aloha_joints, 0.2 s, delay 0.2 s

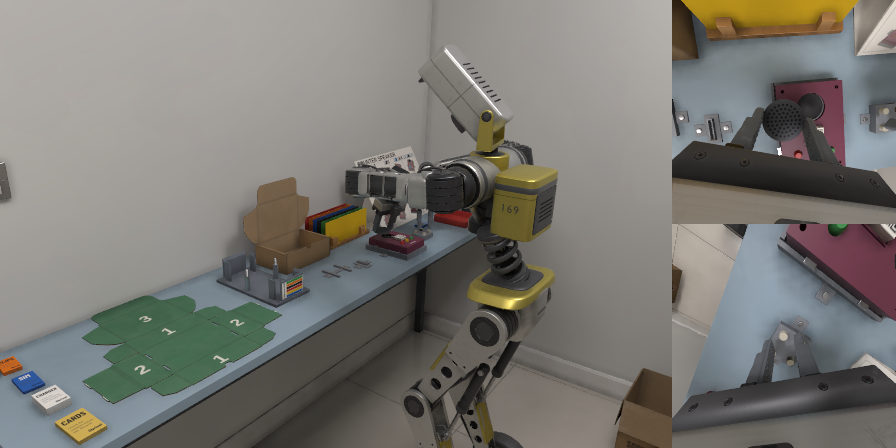R joints 76 65 -92 100 -99 77 -100, 425 -337 56, 0 0 -100, 70 72 0, 28. L joints 84 -6 -98 77 -113 74 70, 467 -126 95, 33 -10 -94, -29 -96 0, 55. Torso joints 396. Base. Camera -586 1396 727, 61 -73 -32, -77 -64 0
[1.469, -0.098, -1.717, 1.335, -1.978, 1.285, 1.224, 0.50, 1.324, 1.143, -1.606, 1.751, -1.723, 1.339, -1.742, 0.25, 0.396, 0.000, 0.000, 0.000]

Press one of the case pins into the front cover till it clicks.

[1.412, -0.299, -1.722, 1.016, -1.964, 1.220, 1.078, 0.41, 1.325, 1.143, -1.606, 1.752, -1.723, 1.339, -1.742, 0.25, 0.396, 0.000, 0.000, 0.000]
